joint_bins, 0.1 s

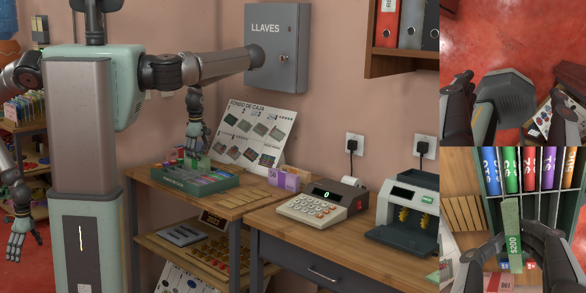R joints 101 53 -120 124 -70 -10 19, 424 -269 906, 5 -5 -100, -76 65 -7, 18, tips 0 -18 144, 23 18 147, 0 18 146, -23 19 147. L joints 33 63 -121 99 -5 -32 -88, 134 371 574, 0 0 -100, 97 -25 0, 126, tips 0 76 145, 23 -74 147, 0 -74 147, -23 -74 147. Torso joints 775. Base. Camera -1645 -671 1518, 95 14 -26, 15 -99 0

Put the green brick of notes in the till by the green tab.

127 128 128 127 129 127 128 7 128 128 128 128 128 128 128 128 128 128 128 128 128 128 128 128 128 128 128 255 128 128 128 128 128 128 128 128 128 128 128 128 128 128 128 128
